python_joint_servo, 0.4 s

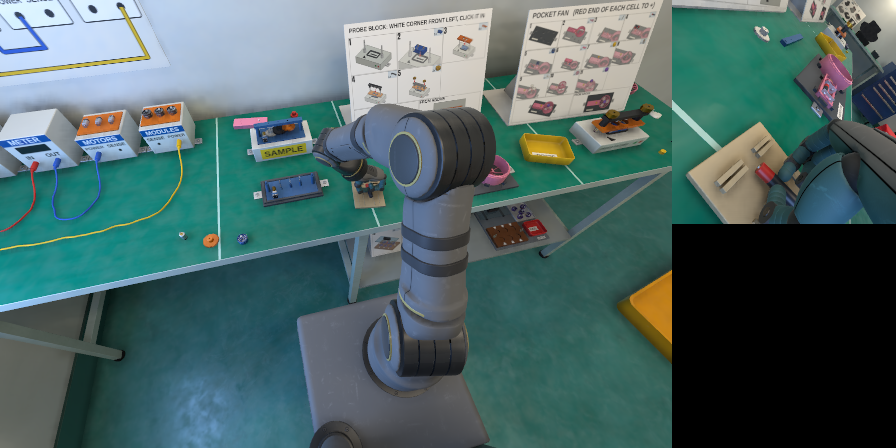R joints 12 26 22 110 -52 66 131, 452 -57 7, 0 0 -100, -2 -100 0, 1, tips 15 28 90, 16 47 91, 5 36 61. Torso joints 443. Base. Camera 7 143 601, 52 -13 -84, -23 -97 0
arm.servo_j([0.209, 0.453, 0.383, 1.921, -0.907, 1.144, 2.285])
arm.gripper.move(0.001)
arm.move_thumb(0.015, 0.028, 0.090)
arm.move_index(0.016, 0.047, 0.091)
arm.move_middle(0.005, 0.036, 0.061)
torso.move(0.443)
base.move(0.000, 0.000, 0.000)

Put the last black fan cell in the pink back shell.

arm.servo_j([0.220, 0.392, 0.396, 1.904, -0.862, 1.188, 2.219])
arm.move_thumb(0.016, 0.033, 0.089)
arm.move_index(0.016, 0.042, 0.090)
arm.move_middle(0.005, 0.036, 0.057)
